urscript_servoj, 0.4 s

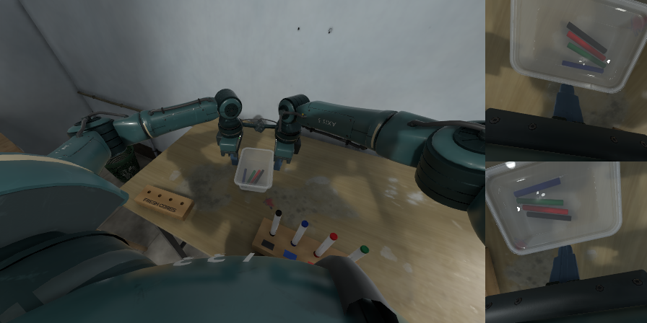R joints 92 -14 -112 48 -71 73 132, 510 114 63, -2 6 -100, 96 28 0, 0. L joints 61 51 -64 100 74 -92 -29, 469 249 62, 2 -6 -100, -96 -29 -1, 0. Torso joints 286. Base. Camera 101 36 496, 62 31 -72, 45 -89 0
servoj([1.6019, -0.2395, -1.9504, 0.8334, -1.2338, 1.2683, 2.3054]) # right
rq_move(255) # right
servoj([1.0599, 0.8840, -1.1170, 1.7500, 1.2897, -1.6123, -0.5010]) # left
rq_move(255) # left
set_torso([0.286])
set_base([0.000, 0.000, 0.0000])

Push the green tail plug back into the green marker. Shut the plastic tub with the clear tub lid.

servoj([1.6032, -0.2404, -1.9456, 0.8358, -1.2297, 1.2654, 2.3056]) # right
servoj([1.0634, 0.8819, -1.1127, 1.7527, 1.2960, -1.6117, -0.4999]) # left
